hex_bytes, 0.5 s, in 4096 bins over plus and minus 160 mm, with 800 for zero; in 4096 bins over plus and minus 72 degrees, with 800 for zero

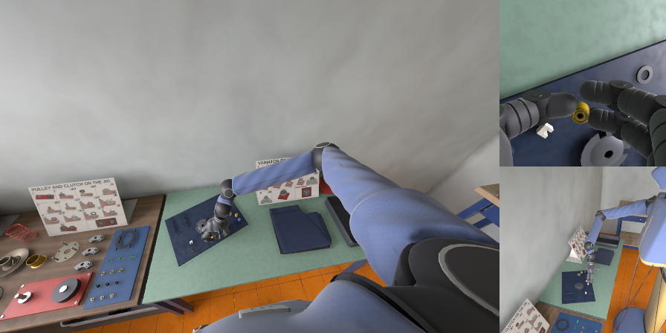R -201 910 384, -31 94 -15, -92 -33 -22, 5, tips 0 -17 158, 15 6 158, -15 15 160. Base. Camera 1733, 0 69 72, 100 0 0

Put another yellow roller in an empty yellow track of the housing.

81597E88D51D8BEC59FFF80080C802800800800800800800800800800
